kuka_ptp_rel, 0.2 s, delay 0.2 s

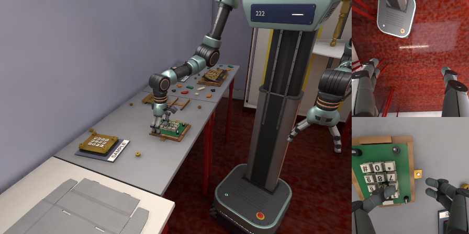R joints 10 12 77 13 -83 -21, 479 -318 44, 7 1 -100, 95 31 7, 57, tips 0 -37 133, 12 38 138, -12 38 139. L joints -28 5 127 4 -99 -75, 258 252 116, 0 0 -100, -21 98 0, 126, tips 0 75 145, 12 -74 147, -12 -74 147. Torso joints 925. Base. Camera 1011 319 621, -60 -60 -53, -68 73 -6

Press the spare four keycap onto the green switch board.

R: PTP_REL {A1 -0.36, A2 0.24, A3 2.54, A4 -0.22, A5 -2.43, A6 0.48}
R: GRIP(60.5)
R: SET_thumb({thumb_x 0.0, thumb_y -0.3, thumb_z 1.1})
R: SET_middle({middle_x 0.0, middle_y -1.2, middle_z -0.2})
L: PTP_REL {A1 -0.66, A2 0.51, A3 0.50, A4 0.49, A5 0.36, A6 0.35}
SET_base({forward 0.1, left 0.1, turn_left 0.05})
